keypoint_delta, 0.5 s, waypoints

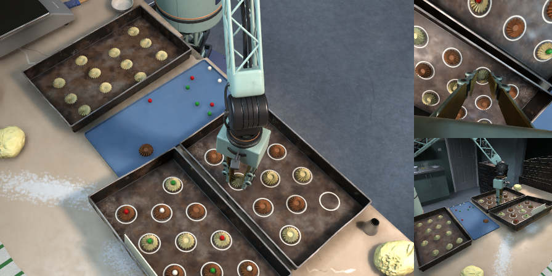R 103 1213 644, 0 100 0, -90 0 44, 36. Base. Camera 2111, 1 84 54, 100 -1 0

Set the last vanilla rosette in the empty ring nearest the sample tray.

R500501500515500493485500507 B500500500
